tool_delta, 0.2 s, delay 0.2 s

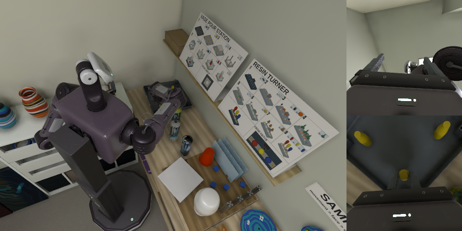R 5 1128 1016, 17 91 39, 91 0 -41, 29. L -321 745 783, 0 -100 0, -78 0 -63, 110. Base. Camera 1174, 7 78 63, 100 -9 0

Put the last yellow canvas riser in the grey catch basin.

R499500503500500500471 L500500500 B500500500
